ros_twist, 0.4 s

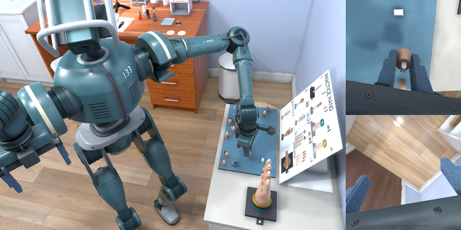R 306 -282 490, 0 0 -100, 0 100 0, 110. L 372 384 74, 7 3 -100, 41 -91 0, 21. Base. Camera 837 -217 1036, -61 36 -70, 59 80 -10

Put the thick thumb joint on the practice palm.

right_twist: {linear: {x: 0.000, y: 0.000, z: 0.000}, angular: {x: 0.00, y: 0.00, z: 0.00}}
right_gripper: {position: 0.110}
left_twist: {linear: {x: 0.088, y: -0.011, z: 0.122}, angular: {x: 0.06, y: -0.37, z: -1.10}}
left_gripper: {position: 0.015}
cmd_vel: {linear: {x: 0.000, y: 0.000}, angular: {z: 0.000}}
